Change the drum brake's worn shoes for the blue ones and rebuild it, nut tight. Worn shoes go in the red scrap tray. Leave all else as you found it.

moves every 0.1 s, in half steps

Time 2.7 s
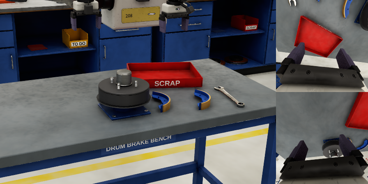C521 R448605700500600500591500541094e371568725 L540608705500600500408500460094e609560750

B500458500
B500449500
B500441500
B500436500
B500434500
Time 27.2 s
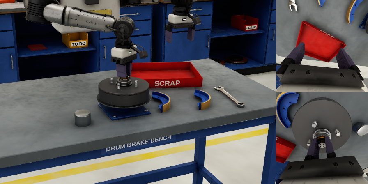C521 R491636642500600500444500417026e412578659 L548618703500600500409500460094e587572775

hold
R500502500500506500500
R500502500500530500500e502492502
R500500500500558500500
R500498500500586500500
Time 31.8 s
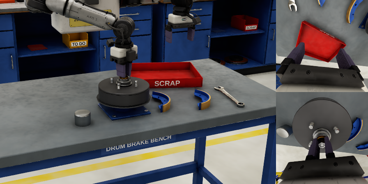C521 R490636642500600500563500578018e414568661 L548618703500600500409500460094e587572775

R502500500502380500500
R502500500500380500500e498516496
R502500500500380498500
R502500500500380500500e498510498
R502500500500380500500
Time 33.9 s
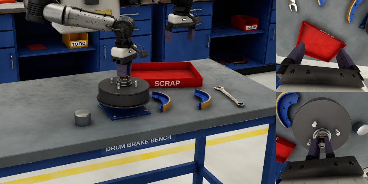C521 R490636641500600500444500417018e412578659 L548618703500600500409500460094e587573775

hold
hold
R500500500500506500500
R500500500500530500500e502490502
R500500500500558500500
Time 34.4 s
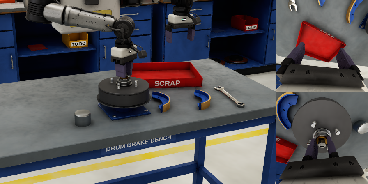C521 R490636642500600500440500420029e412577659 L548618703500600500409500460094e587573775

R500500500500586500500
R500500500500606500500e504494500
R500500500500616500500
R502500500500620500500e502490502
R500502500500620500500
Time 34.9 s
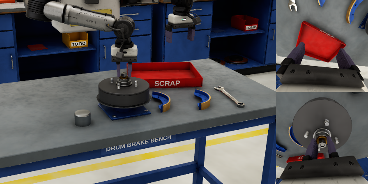C521 R491636641500600500400500506029e412575659 L548618703500600500409500460094e587572775

R500498500500620500500e502484504
R500498500500620500500
R500500500500620500500
R500500502500620500500e502488502
R500500500500620500500
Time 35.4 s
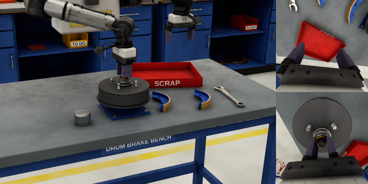C521 R490636642500600500460500592029e413572660 L548618703500600500409500460094e587573775

R500498500500620500500e506482504
R500500500500620500500
R500500500500620500500e506480506
R500502500500620500500
R500500500500622500500
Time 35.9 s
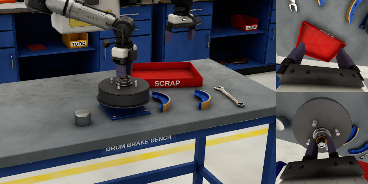C521 R490636642500600500563500577029e414568661 L548618703500600500409500460094e587573775

R500498500500620500500e506486504
R500500500500620500500
R500500500500620500500e509478507
R500500500500620500500
R500498500500620500500e509476509
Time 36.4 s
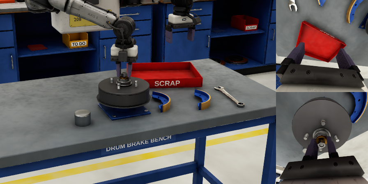C521 R491636642500600500599500489029e416564663 L548618703500600500409500460094e587572775

R500500500500618500500
R500500500500608500500
R500500500500586500500e509484507
R500498500500560500471
R500500500500532500500
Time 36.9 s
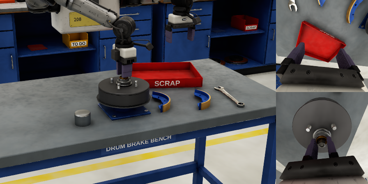C521 R491636642500600500551500414029e418559665 L548618703500600500409500460094e587572775

hold
R500500500
hold
hold
hold
hold
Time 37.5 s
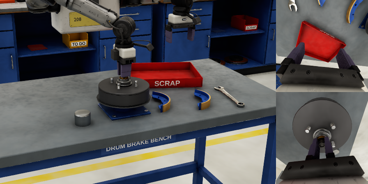C521 R490636642500600500543500410018e419559665 L548618703500600500409500460094e587572775

R500500500500472500500
R500500500500440500500
R500500500500412500500e491516493
R500500500500394500500
R500500498500384500500e492514495
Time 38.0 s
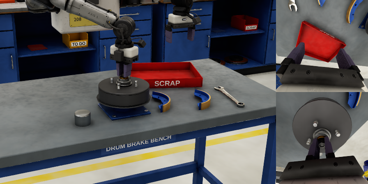C521 R490636642500600500591500458018e417562663 L548618703500600500409500460094e587572775

R500500498500380498500
R500500498500380498500
R502500498500380500500e494518494
R502500498500380500500
R502500498500380500500e494514496
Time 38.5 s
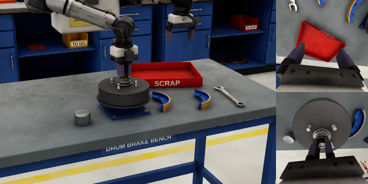C521 R490636642500600500579500562018e415567661 L548618703500600500409500460094e587572775

R502500498500380500500
R502500498500380500500e496516496
R502500500500380500500
R502500500500380500500e498510498
R502500500500378500500
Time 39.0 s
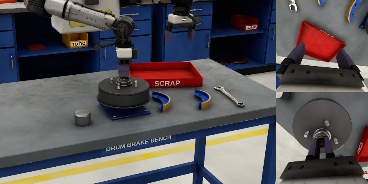C521 R490636642500600500480500598018e413571660 L548618703500600500409500460094e587573775

R502500500500380500500
R502500500500380500500e498508498
R502500500502380500500
R502500502502380500500
R502500502500380500500e500512498
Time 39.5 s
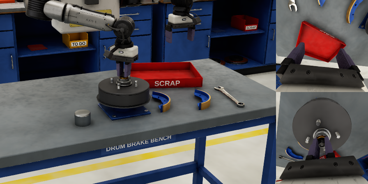C521 R490636641500600500404500527018e412575660 L548618703500600500409500460094e587572775

R502500502500378500500
R502500502502380500500e496506500
R500500502502384500500
R500500502500392500500
R500500502500414500500e496502500
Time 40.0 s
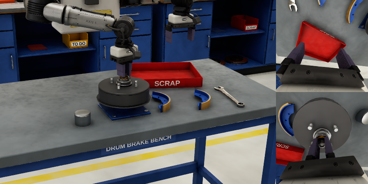C521 R490636641500600500422500437018e412577659 L548618703500600500409500460094e587573775

R500500502502440500500
R500500502502468500500
R500500500500488500500
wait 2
R500500500500500500511
hold
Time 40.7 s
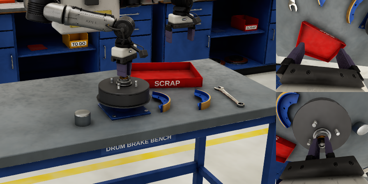C521 R490636641500600500444500417018e412577659 L548618703500600500409500460094e587573775

hold
hold
hold
hold
R500500500500506500500
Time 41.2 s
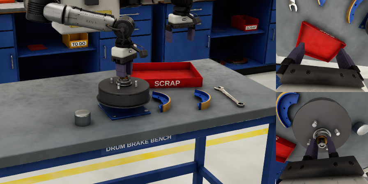C521 R490636641500600500444500417029e412577659 L548618703500600500409500460094e587573775

R500500500500530500500
R500500500500558500500
R500500500500586500500e502494500
R500500500500606500500
R500500500500616500500e502486502
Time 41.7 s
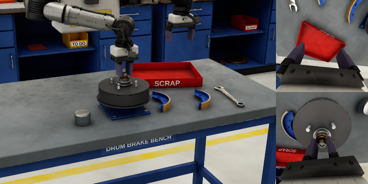C521 R490636641500600500407500463029e412576659 L548618703500600500409500460094e587572775

R500502500500618500500
R500498502500620500500e504488502
R500498500500620500500
R500498500500620500500e502488502
R500502500500620500500
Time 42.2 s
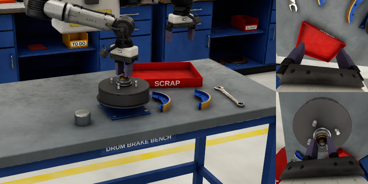C521 R490636641500600500418500557029e412574660 L548618703500600500409500460094e587572775

R500500500500620500500e504484504
R500500500500620500500
R500498500500622500500
R500500500500622500500e504484504
R500500500500620500500
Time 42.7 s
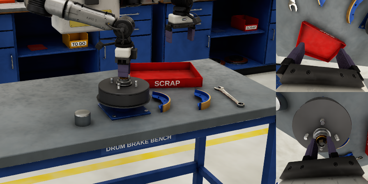C521 R490636642500600500514500599029e413570660 L548618703500600500409500460094e587572775

R500500500500618500500e506480506
R500500500500620500500
R500498500500620500500
R500500500500620500500e506482506
R500500500500620500500
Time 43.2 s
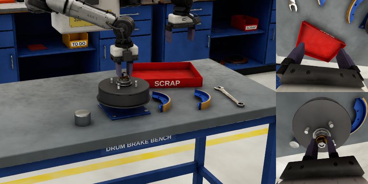C521 R490636642500600500597500522029e415566662 L548618703500600500409500460094e587572775

R500498500500622500500e509478507
R500500500500620500500
R500500500500616500500e509482507
R500500500500608500500
R500500500500586500500e509484507
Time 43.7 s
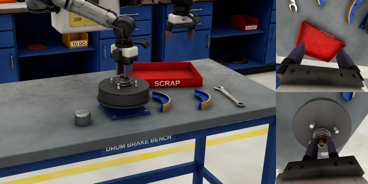C521 R490636642500600500567500426029e417561664 L548618703500600500409500460094e587572775

R500500500500560500471
R500500500500532500500
R500500500500512500500
hold
hold
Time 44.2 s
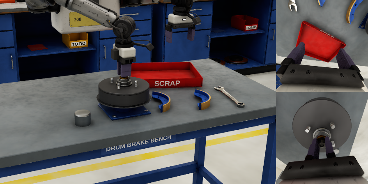C521 R490636642500600500542500409019e418559664 L548618703500600500409500460094e587572775

hold
hold
hold
R500500500500474500500
R500500500500444500500
R500500500500418500500e494512494
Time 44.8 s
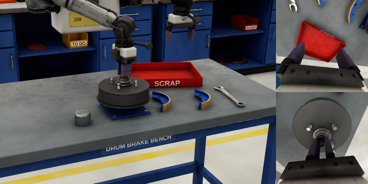C521 R490636642500600500559500419018e417561664 L548618703500600500409500460094e587572775

R500500500500402500500
R500500500500392500500e491518493
R500500500500388500500
R500500500500388500500e494514494
R502500500502386500500
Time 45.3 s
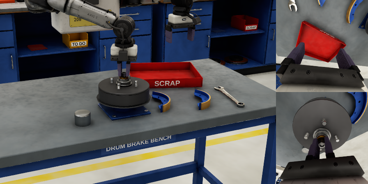C521 R490636642500600500600500503018e415565662 L548618703500600500409500460094e587572775

R502500500502386500500e494514496
R502500500500386500500
R502500500500388500500
R502500500500388500500e496514496
R502500500500386500500
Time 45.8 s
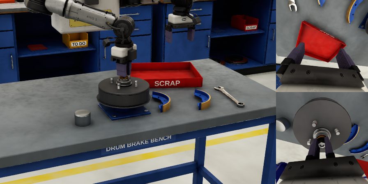C521 R490636642500600500557500582018e414569661 L548618703500600500409500460094e587572775

R502500500502386500500e496510498
R502500500500388500500
R502500500500388500500
R502500500502386500500e496512498
R502500500500386500500
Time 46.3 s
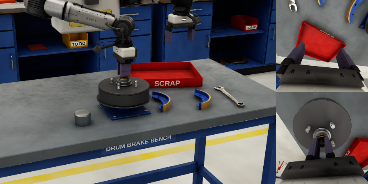C521 R490636642500600500449500586018e413573660 L548618703500600500409500460094e587572775

R502500500500388500500
R502500500502386500500e500512498
R502500500500386500500
R502500500500388500500e498504500
R502500500502392500500
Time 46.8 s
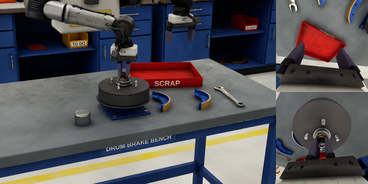C521 R490636641500600500400500501018e412575659 L548618703500600500409500460094e587573775

R502500500500400500500
R500500500500422500500
R500500500500444500500e496498500
R500500500500470500500
hold
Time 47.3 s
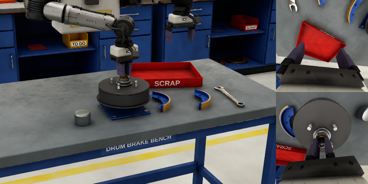C521 R490636641500600500419500442018e412576659 L548618703500600500409500460094e587573775

hold
hold
R500498500
R500496500
R500492500
R500490500
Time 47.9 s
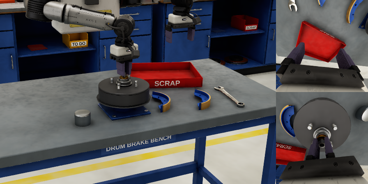C521 R490635642500600500419500441018e412576659 L548618703500600500409500460094e587573775

hold
hold
R500500500
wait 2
R498476500
R496456498500504500500
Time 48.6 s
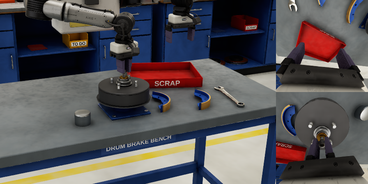C521 R490632642500600500419500441018e411575659 L548618703500600500409500460094e587573775

R483448493500520500500
R467458488500542500500
R445482482500566500500e447478494
R428514475502584500500e435492490
R414546470502596500500e425510489
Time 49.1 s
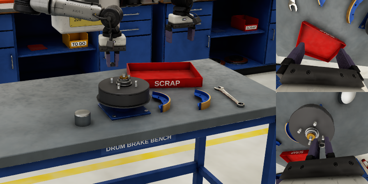C521 R477626637500600500400500492018e401569658 L548618703500600500409500460094e587572775

R408568468500602500500e423526489
R410584468500600502500e429534493
R416590470500596500500e438534496
R420596472500590500500e446542498
R426598475500584500500e450542501
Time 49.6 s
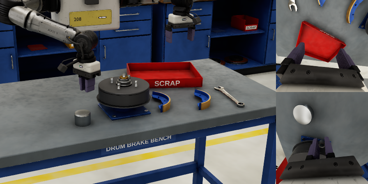C521 R457647630500600500425500566018e383578657 L548618703500600500409500460094e587572775

R438598480500574500500
R453592483500560500500
R475574490500536500500
R490556495
R500534500
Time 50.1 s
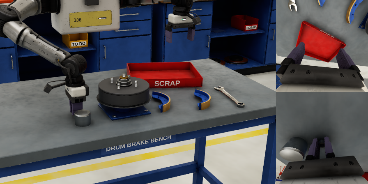C521 R446669626500600500460500592018e378589657 L548618703500600500409500460094e587573775

R500520500498500500512
hold
hold
hold
hold
hold
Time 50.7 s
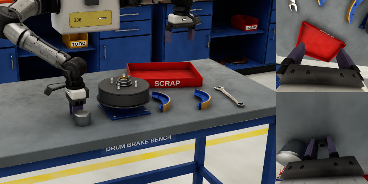C521 R446671626500600500460501592030e378591657 L548618703500600500409500460094e587573775

R502478502500500500515e498480500
R506454502
R524430506
R543420515
R566408523
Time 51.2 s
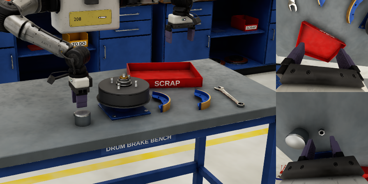C521 R451658628500600499460501592045e380583657 L548618703500600500409500460094e587572775

R578408527e556450498
R586408530
R588410530
R590416532
R591422534e575460513
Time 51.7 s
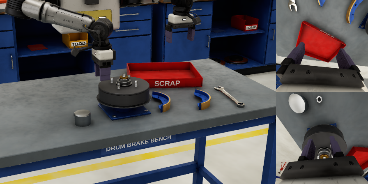C521 R473634635500600499460501592045e396572657 L548618703500600500409500460094e587572775

R584434530e575466515
R572448525e565474515
R551474518
R533498514
R517520507
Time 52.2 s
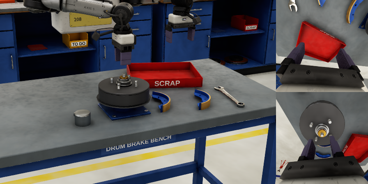C521 R490624642500600500460500592045e411566660 L548618703500600500409500460094e587572775

R506530502
R500522500
hold
hold
hold
hold
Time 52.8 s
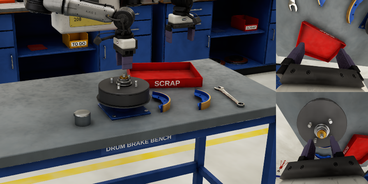C521 R491628642500600500460501592045e412569660 L548618703500600500409500460094e587572775

R498520498
R496538496
R496546498
R500540500
R500530500
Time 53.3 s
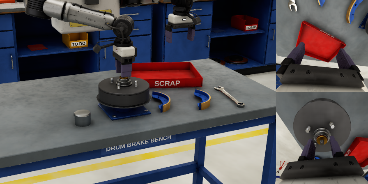C521 R490636641500600500460500592045e412574660 L548618703500600500409500460094e587572775

R500516500
R500508500
hold
hold
R500498500500500500460
R500498500500500500460
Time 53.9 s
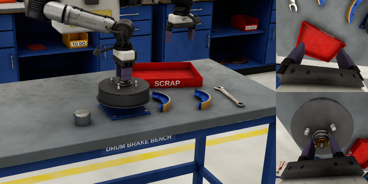C521 R490639641500600500460501592045e412575659 L548618703500600500409500460094e587572775

R500500500502500500460
R500500500e504492502
Re504490502
R500500500500500500490
R500500500498500500490
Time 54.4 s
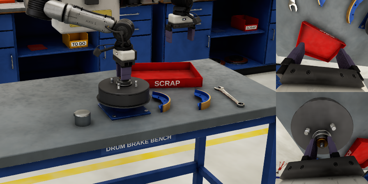C521 R490638641500600500460500592033e412574660 L548618703500600500409500460094e587572775

R500500500498500500490
R500500500500500500490
hold
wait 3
R500482500
R500464500
